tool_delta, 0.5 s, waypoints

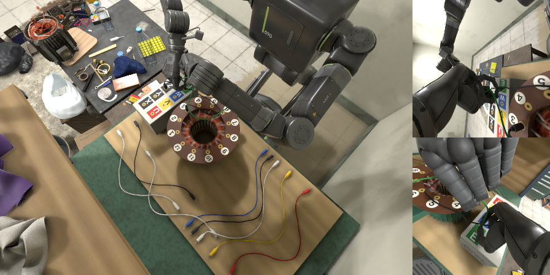R -102 687 488, 28 94 -19, -54 -2 -84, 0, tips 17 36 107, 18 57 110, 6 45 63, -10 43 56, -22 42 51. L -79 602 462, -49 86 14, -13 8 -99, 0, tips 18 -40 106, 19 -51 107, 7 -45 63, -10 -43 56, -22 -42 51. Base. Camera 832, -2 93 37, 100 2 0

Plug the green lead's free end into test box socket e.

R501501497500500500499t502516491i503483490m500500499r499501500l501500499 L500500500t501483488i504516488m500500500r500500500l501501500 B500500500
